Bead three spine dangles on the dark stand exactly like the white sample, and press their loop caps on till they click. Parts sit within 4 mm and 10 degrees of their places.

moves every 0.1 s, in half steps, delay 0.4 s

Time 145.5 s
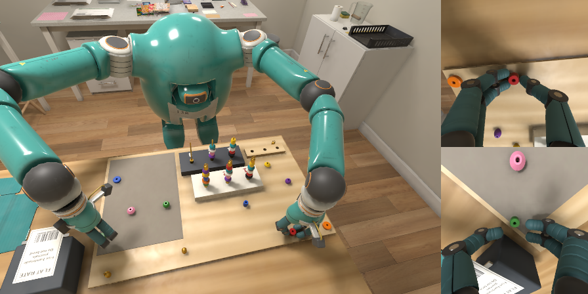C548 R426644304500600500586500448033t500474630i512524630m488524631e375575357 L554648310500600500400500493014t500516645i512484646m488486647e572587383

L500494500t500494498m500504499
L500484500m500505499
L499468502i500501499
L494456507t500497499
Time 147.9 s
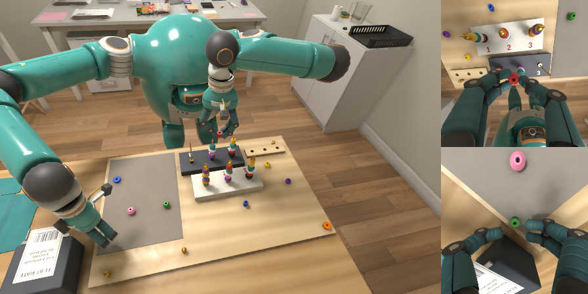C548 R426644304500600500586500448033t500474630i512524630m488524631e375575357 L500608368501600500400501492010t500515645i512487647m488489647e572564385

L498502499
L498518499
L500534500
L502536501
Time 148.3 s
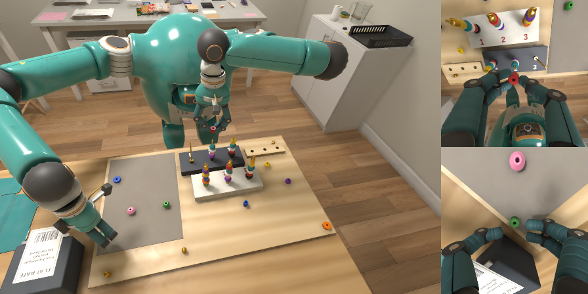C548 R426644304500600500586500448033t500474630i512524630m488524631e375574357 L497609372500600500400500492010t500515645i512487647m488489647e570562385

L500530500
L499522502
L500518500
L500518500
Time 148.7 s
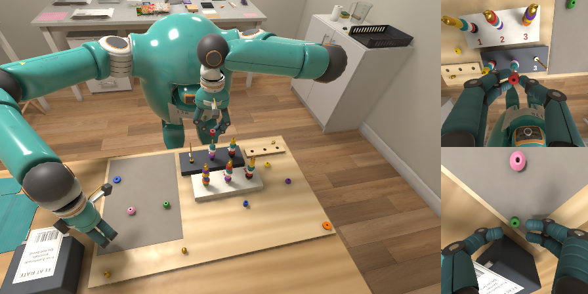C548 R426644304500600500586500448033t500474630i512524630m488524631e375574357 L497612372500600500400500492010t500515645i512487647m488489647e570564384

L500522500
L500522500
L500520500
L500514500
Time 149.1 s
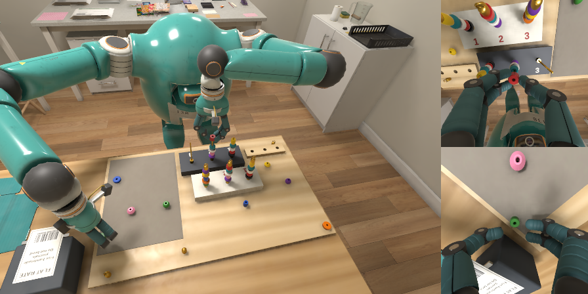C548 R426644304500600500586500448033t500474630i512524630m488524631e375574357 L497618372500600500400500492010t500515645i512487647m488489647e570567384

hold
hold
hold
R500522500t500508500i500495500m500495500 Lt500499500m500503499
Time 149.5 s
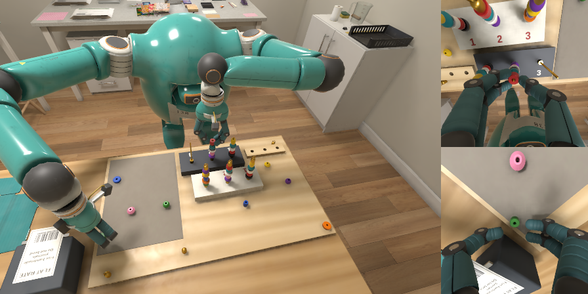C548 R426644304500600500586500448033t500474630i512524630m488524631e375574357 L497622372500600500400500492010t500515645i512487647m488489647e571570383

R500540500 Lt500499500i500501500m500501500
R500542500m500495500 Lt500501500i500498500m500498500
R500530500i500495500m500495500 L500492500t500503500i500497500m500497500
R500516500i500495500m500495500 L502474499t500504500i500495500m500496500
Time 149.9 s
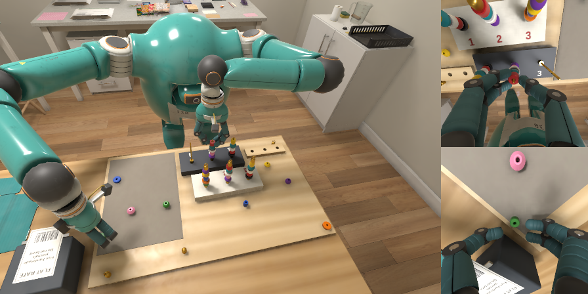C548 R426644304500600500586500448033t500474630i512524630m488524631e375574357 L497623372500600500400500492010t500515645i512487647m488489647e571570383

Rt500501500i500495500m500495500 L509458496t500508500i500492500m500490500
Rt500502500i500495500m500495500 L532460489t500506500i500493500
Rt500503500i500495500m500495500 L562470479m500493499
Rt500504500i500495500m500495500 L591478466
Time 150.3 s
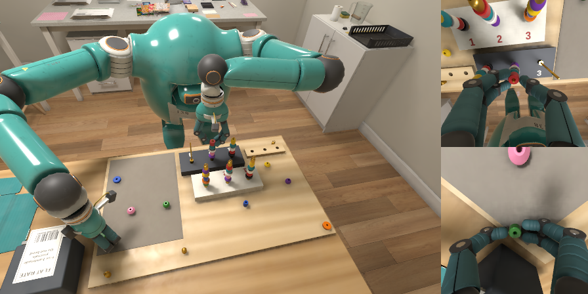C548 R426652304500600500586500448019t500482630i512518630m488518631e375578356 L497622372500600500400500492014t500517646i512485647m488486647e571570383

Rt500499500i500495500m500499500 L609484461
Rt500500499i500499500m500499499 L616486459
Rt500502498i500499499m500498498 L617486457
Ri500500499m500498499 L617490457
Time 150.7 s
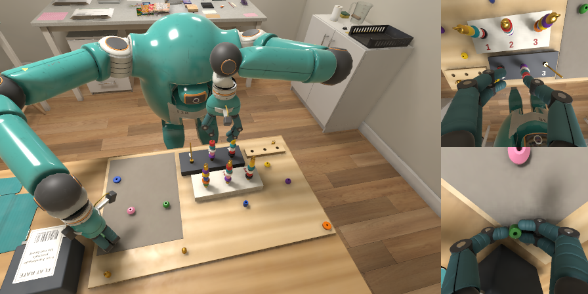C548 R426652304500600500586500448012t500484630i512513631m488513631e375578356 L506614368500600500400500492028t500524646i512478647m488478647e576567387

Rt500503499i500499499 L617498457
L619502457e533502543
L617504457e525502534
Rm500497499 L614504458e519506526
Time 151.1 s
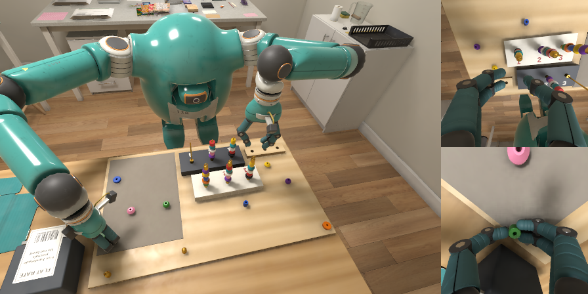C548 R426652304500600500586500448011t500483630i512511631m488512631e375578356 L532611358499600500400499492029t500524646i512477647m488477646e590568399

L609506461e512506516
L591504468501500498500e507504510
L563502477e501502502
L532500489
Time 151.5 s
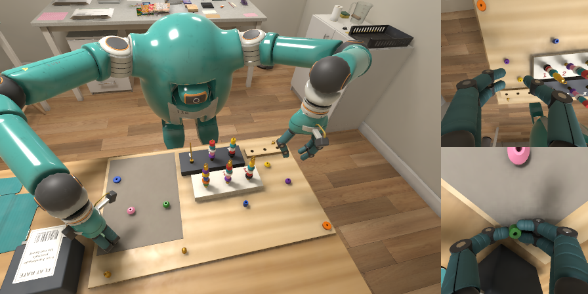C548 R426652304500600500586500448011t500484629i512512631m488513631e375578356 L557611349499600500400499492029t500524646i512477647m488477646e598569408

hold
L500500500
L498500499500500500500
hold
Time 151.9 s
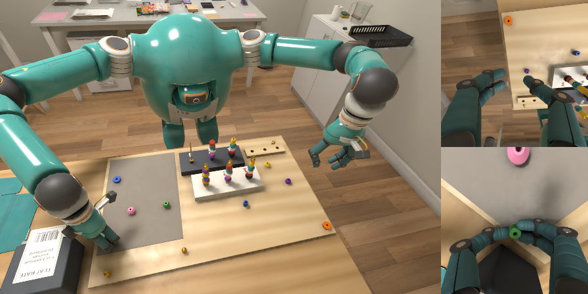C548 R426652304500600500586500448011t500484630i512512631m488512631e375578356 L575612342500600500400500492029t500524646i512477647m488477646e600570411

L500500500t500501500i500499500
Lt500508502i500492502m500493502
Lt500521504i500477504m500478504
Lt500537503i500460502m500460502
Lt500541499i500458499m500458499
Li500472497m500471497
